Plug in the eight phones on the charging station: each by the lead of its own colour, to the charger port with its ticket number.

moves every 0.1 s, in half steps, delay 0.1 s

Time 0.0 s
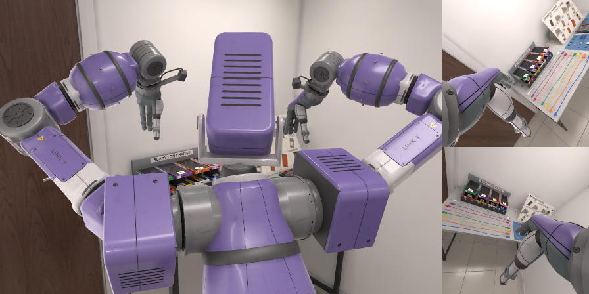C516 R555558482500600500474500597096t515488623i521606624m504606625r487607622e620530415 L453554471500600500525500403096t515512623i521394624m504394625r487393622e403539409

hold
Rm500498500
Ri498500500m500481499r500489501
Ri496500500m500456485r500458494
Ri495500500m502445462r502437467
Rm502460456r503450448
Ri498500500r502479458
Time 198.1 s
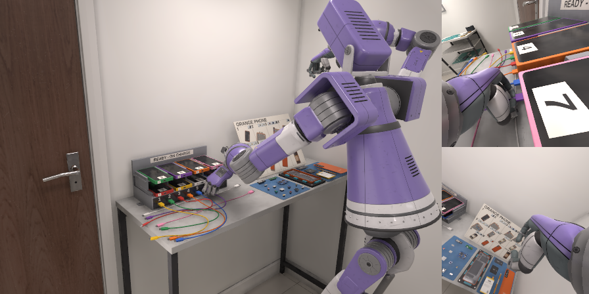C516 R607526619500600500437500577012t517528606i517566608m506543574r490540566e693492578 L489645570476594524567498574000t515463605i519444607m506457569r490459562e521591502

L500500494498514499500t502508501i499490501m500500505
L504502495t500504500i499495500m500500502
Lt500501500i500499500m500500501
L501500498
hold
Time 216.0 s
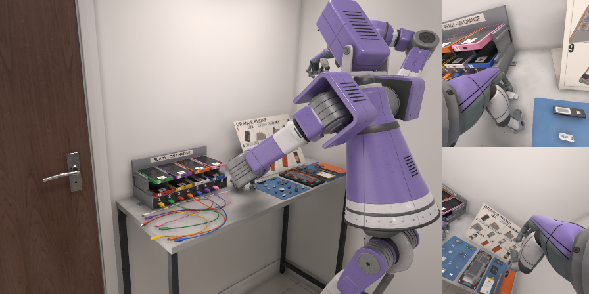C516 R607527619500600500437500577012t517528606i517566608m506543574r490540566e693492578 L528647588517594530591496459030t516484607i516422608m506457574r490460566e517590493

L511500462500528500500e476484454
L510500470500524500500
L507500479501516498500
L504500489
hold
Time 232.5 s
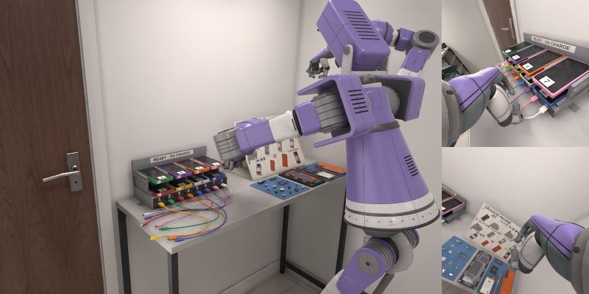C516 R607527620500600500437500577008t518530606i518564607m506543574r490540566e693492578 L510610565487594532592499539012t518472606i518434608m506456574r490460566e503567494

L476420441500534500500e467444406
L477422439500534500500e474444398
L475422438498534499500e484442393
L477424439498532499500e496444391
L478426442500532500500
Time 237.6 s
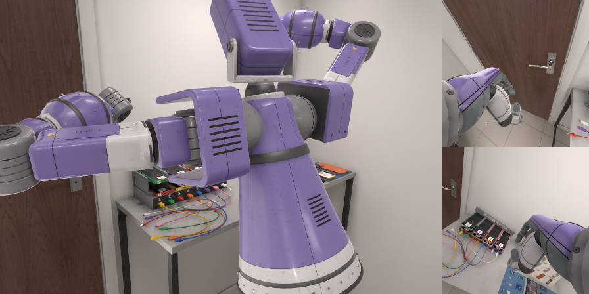C516 R514527544500600500436500577009t518530606i518564607m506543574r490540566e602492504 L409577462503594534600500491012t518472606i518434608m506456574r490460566e411544372

B500528500
B500527500
B500525500
B500523501
B500521501
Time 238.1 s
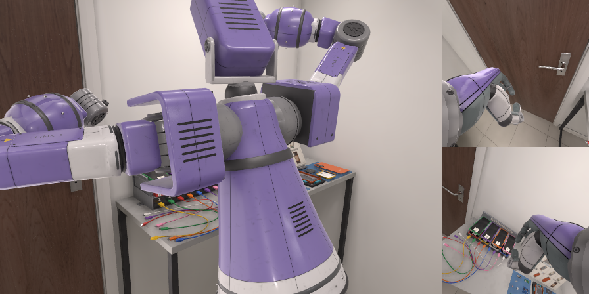C516 R503527535500600500436500577009t518530606i518564607m506543574r490540566e591492495 L398577453503594534600500491012t518472606i518434608m506456574r490460566e400544363

B500519500
B500516500
B500514500
B500511500
B500509500
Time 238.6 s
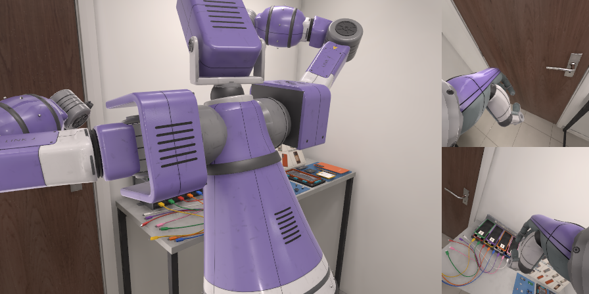C516 R496527529500600500436500576009t518530606i518564607m506543574r490540566e584492489 L391576447503594534600500491012t518472606i518434608m506456574r490460566e393544357

B500507500
B500505500
hold
hold
hold
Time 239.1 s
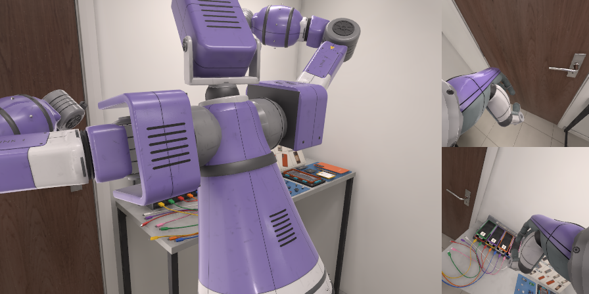C516 R495527528500600500436500576009t518530606i518564607m506543574r490540566e582492488 L390577446503594534600500491012t518472606i518434608m506456574r490460566e392544356

hold
hold
hold
hold
R507502505499502502500
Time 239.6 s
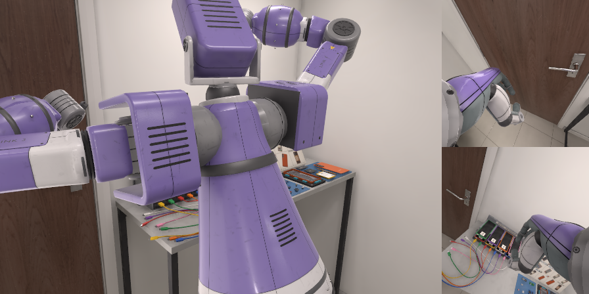C516 R495527528500600500436500576009t518530606i518564607m506543574r490540566e582492488 L390576446503594534600500491012t518472606i518434608m506456574r490460566e392544356

R519508513497508503500
R531516519496512505500
R542526525494518506500
R551538530490522509500
R553550531488524511500
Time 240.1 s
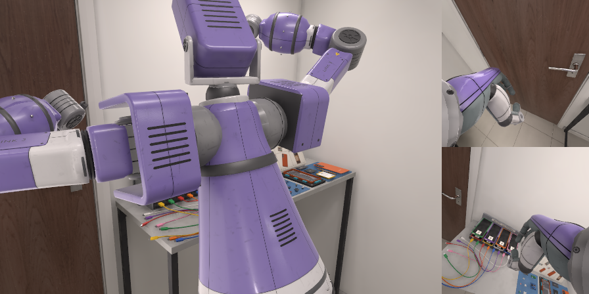C516 R506534534492600494448501586009t518530606i518564607m506543574r490540566e590501489 L390576446503594534600500491012t518472606i518434608m506456574r490460566e392543356

R547562529485524512500
R536576523483524511500
R520588515481522512500
R497592508481518512500e508606532
R472596495482512511500e490612541
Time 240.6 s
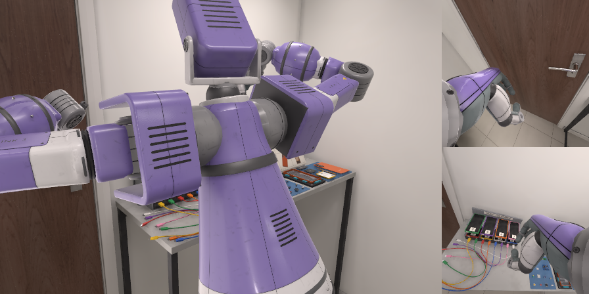C516 R511553538479596482464510593009t518530606i518564607m506543574r490540566e597526496 L390576446503594534600500491012t518472606i518434608m506456574r490460566e392543356

R445592481482506509500e471612547
R424582469485502507500e451602551
R403568456489496507500e433590553
R388556444494490506500e416580553
R387534435501488504500e405560550
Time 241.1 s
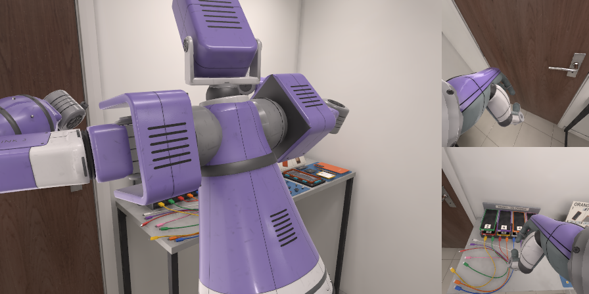C516 R485574527472591470461518590009t518530606i518564607m506543574r490540566e582552509 L390576446503594534600500491012t518472606i518434608m506456574r490460566e392544356

R388524427505486504500e398542545
R395514425507484505500e400526539
R405502425509484503500e402512532
R419496428513486505500e409502524
R436492435513488505500e422494517
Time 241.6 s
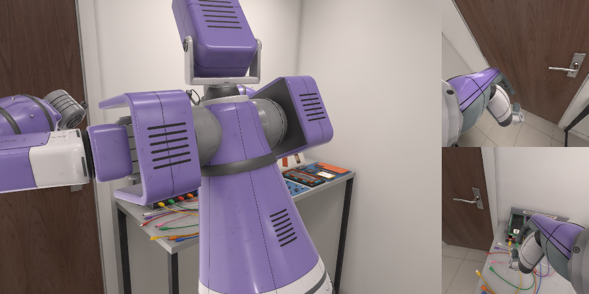C516 R460576508473593475449508586009t518530606i518564607m506543574r490540566e555558520 L390576446503594534600500491012t518472606i518434608m506456574r490460566e392543356

R449496444511488504500e434492513
R463494455509490503500e449490508
R475494468508494503500e465490505
R487496483504496501500
R496500494
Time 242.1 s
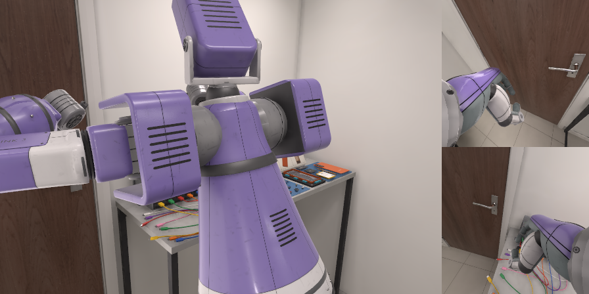C516 R452575499473594479443502582009t518530606i518564607m506543574r490540566e542556522 L390577446503594534600500491012t518472606i518434608m506456574r490460566e392544356

hold
hold
R498530493501502498500
R497564484501506496500
R496588480503508497500
R496602475503508497500
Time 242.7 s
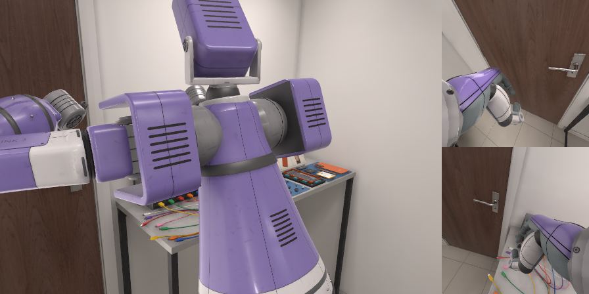C516 R451584497474595481446502584009t518530606i518564607m506543574r490540566e541562520 L390576446503594534600500491012t518472606i518434608m506456574r490460566e392544356

R497608473504508495500e488554481
R497608473504510495500e486552478
R496604475504510495500e487554476
R496606475502508494500e488556473
R496602480503506497500e492552474
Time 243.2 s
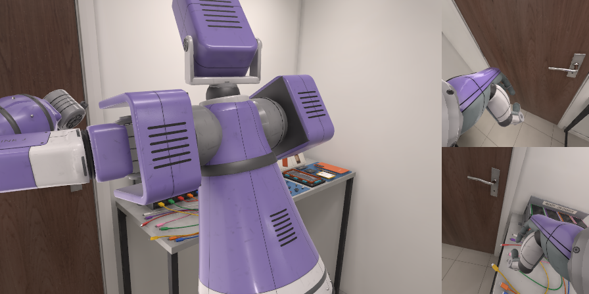C516 R450613490477596485453502588009t518530606i518564607m506543574r490540566e537577514 L390577446503594534600500491012t518472606i518434608m506456574r490460566e392543356

R498602482503506497500e495548473
R499596489e498542474
R499586496501504498500e504532476
R501568498e504524482
R500546500e502516488
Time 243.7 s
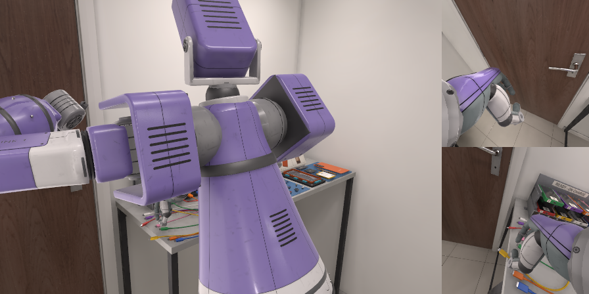C516 R450639487479597488456502590009t518530606i518564607m506543574r490540566e537587508 L390576446503594534600500491012t518472606i518434608m506456574r490460566e392543356

R502526501e502510494
Re501502498
R500500500
R500500500
R498500499503500499500
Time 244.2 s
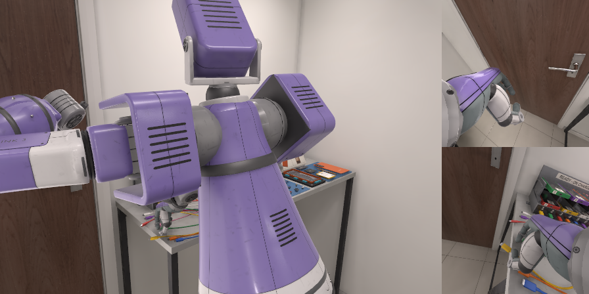C516 R450643487479597488457502590009t518530606i518564607m506543574r490540566e537589507 L390576446503594534600500491012t518472606i518434608m506456574r490460566e392544356

R492504497508496496500
R487510494515492493500
R484514492520492492500
R484516492520492492500
R491520495515494493500
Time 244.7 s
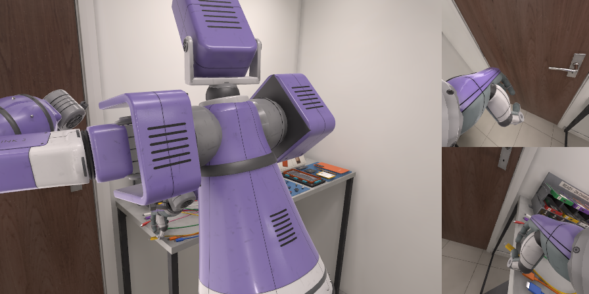C516 R447646486485599500451493587009t518530606i518564607m506543574r490540566e530591504 L390577446503594534600500491012t518472606i518434608m506456574r490460566e392544356

R497522497511496493500
R499518496506504494500
R502512494503512492500
R501506490500518494500e474510483
R501504490500522494500e472510482
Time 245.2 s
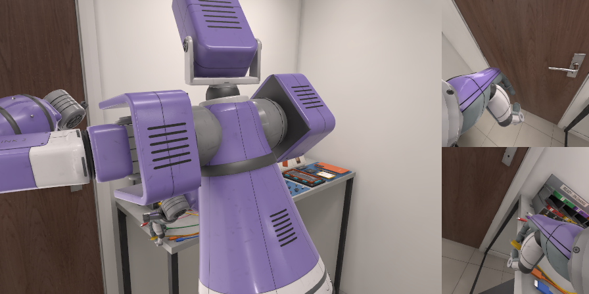C516 R447650485492599506456491589009t518530606i518564607m506543574r490540566e525594501 L390576446503594534600500491012t518472606i518434608m506456574r490460566e392543356

R503504491500518494500
R504504495499512496500
R503502499499506497500i499500501
hold
hold
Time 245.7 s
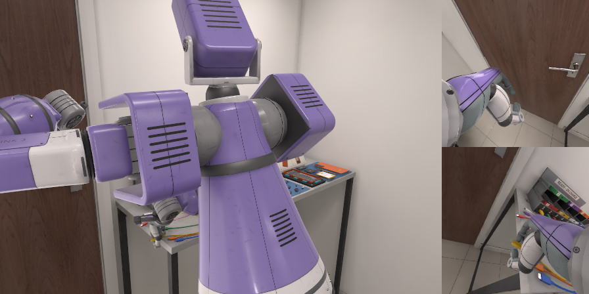C516 R447650483496600506464493593009t518530606i518565608m506543574r490540566e521595498 L390577446503594534600500491012t518472606i518434608m506456574r490460566e392544356

Ri499499500
Rt500501500
R506502500498494499500t500503499i500496498r500500499
R509504499498488499500t500507498i501493497m500500497r500500497
R507502498498488499500t501510496i502490495
R503500499498490499500i501493497m500500497r500500497
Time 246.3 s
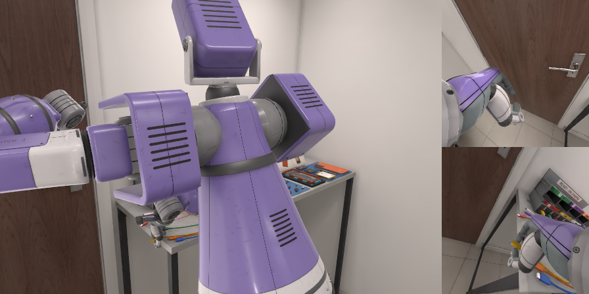C516 R448651483496600505458494591001t518535605i519559605m506543571r490540564e523595499 L390577446503594534600500491012t518472606i518434608m506456574r490460566e392544356

R500500500498494499500t500496502i499504503m500500502r500500502
Rt500494503i499506504
Rt499494503i499506503
Rt500498501i500502501m500500502
Ri500499499
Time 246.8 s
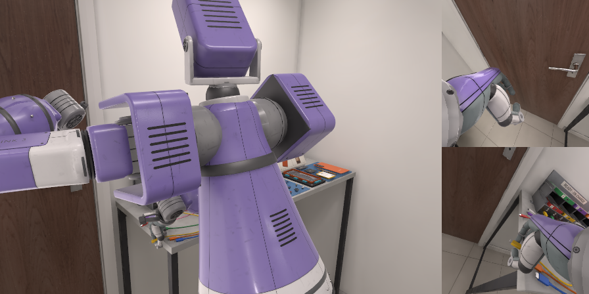C516 R448651482496600504456494590009t518530607i518564609m506543573r490540566e523594500 L390576446503594534600500491012t518472606i518434608m506456574r490460566e392543356

Rt500501499
hold
hold
R499500496
R499502491
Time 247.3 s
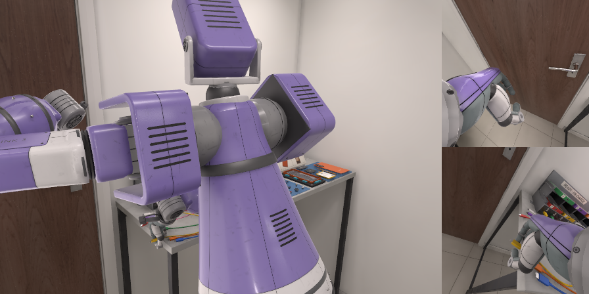C516 R448651482496600504456494590007t518531606i518563608m506543574r490540566e523594500 L390576446503594534600500491012t518472606i518434608m506456574r490460566e392543356

R499502489501500498500
R499502491
R498500495501500498500
hold
R499500502500502500500
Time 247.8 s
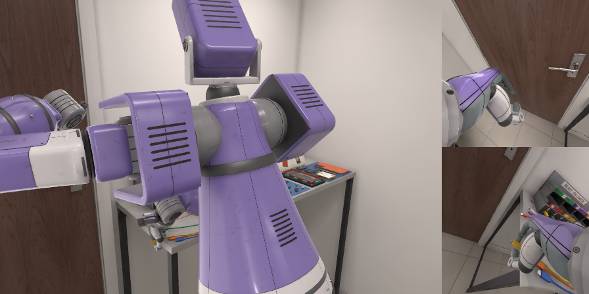C516 R448651480498600505456495590007t518531606i518563608m506543574r490540566e522595499 L390576446503594534600500491012t518472606i518434608m506456574r490460566e392543356

R500500506498506499500
R502500505498508499500
R503500503498508499500
R501500503
hold
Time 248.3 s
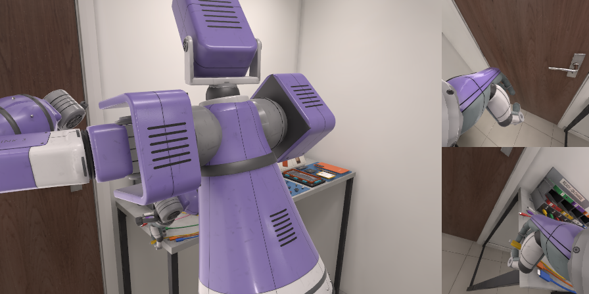C516 R448651481498600504461496592007t518531606i518563608m506543574r490540566e522596498 L390576446503594534600500491012t518472606i518434608m506456574r490460566e392544356

hold
R502500501500496500500
R504498501500494500500
hold
hold
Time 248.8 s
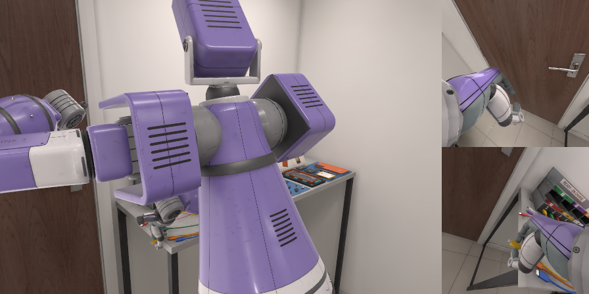C516 R449651482498600503458496591007t518531606i518563608m506543574r490540566e523595499 L390576446503594534600500491012t518472606i518434608m506456574r490460566e392543356

hold
Rt500504500i501495500
hold
Rt500504500i500495500
Rt500500499i500499500
Rt501503497i501495497m500501498r500500499
Rt501509494i502490493m500500497r500500497
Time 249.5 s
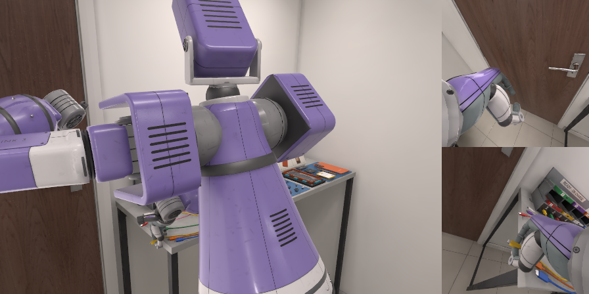C516 R449651482498600503458496591002t518534606i519558608m506543574r490540566e523595499 L390576446503594534600500491012t518472606i518434608m506456574r490460566e392543356

Rt502514493i503486491m500500497
Ri502488493m500500497r500500497
Rt501513494i502487494m500500497r500500497
Rm500500497
Rt502513494m500500497r500500497
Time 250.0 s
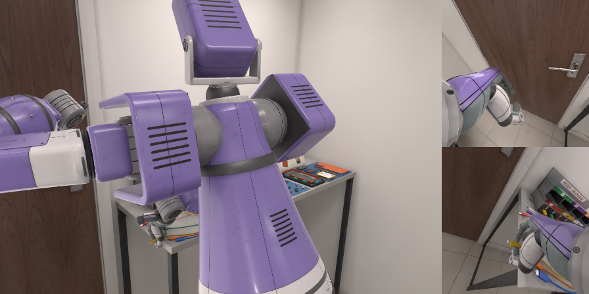C516 R449651482498600503458496591000t516536605i522556607m506543569r490540561e523595499 L390576446503594534600500491012t518472606i518434608m506456574r490460566e392543356

Ri499487492m500500497
Rt504513493m500500497r500501497
Rt504511495i500489493m500500497
Rt504510495i500490494r500501498
Rt503509496i501491495m500501498r500501499
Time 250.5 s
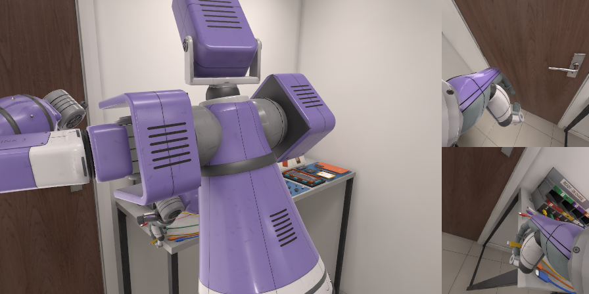C516 R449651482498600503458496591000t518535606i519556607m507544564r490541557e523595499 L390576446503594534600500491012t518472606i518434608m506456574r490460566e392544356

Rt502508496i502492495r500501499
Ri501493496m500501499r500501499
Rt501507497r500501499
hold
R501490504500502500500t501508496i502492495
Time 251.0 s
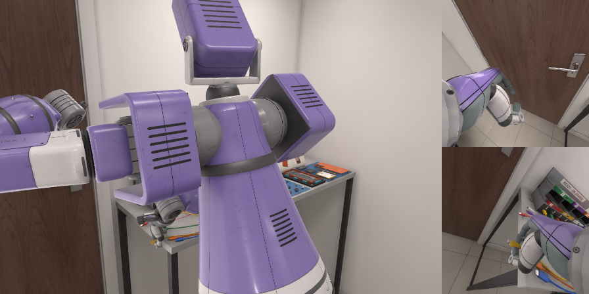C516 R449651482498600503458496591001t518535606i519556608m506545563r490543556e523595499 L390576446503594534600500491012t518472606i518434608m506456574r490460566e392543356

R501472509500508500500t501509496e496488511
R502460520499516502500
R503460533498526506500
R505466542497534508500
R506468542498536506500
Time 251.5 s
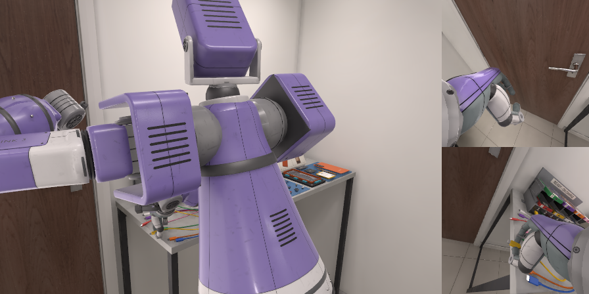C516 R449642488495600503476496597001t518535606i520556607m506545563r490543555e523593501 L390576446503594534600500491012t518472606i518434608m506456574r490460566e392543356

R506468544498536506500
R507470547498536506500
R509474548498536506500e500492506
R512476551500538506500e503490510
R516480556500536506500
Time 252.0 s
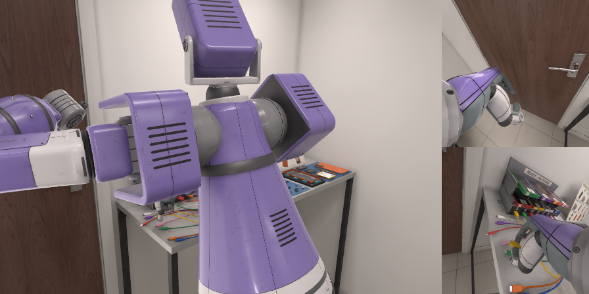C516 R451635500491600503507498600001t518535606i520556607m506545563r490543555e523592502 L390576446503594534600500491012t518472606i518434608m506456574r490460566e392543356

R523484563500536506500
R527490569502536507500
R533496575502536507500
R536498578502536507500
R538498581502536507500e524488515
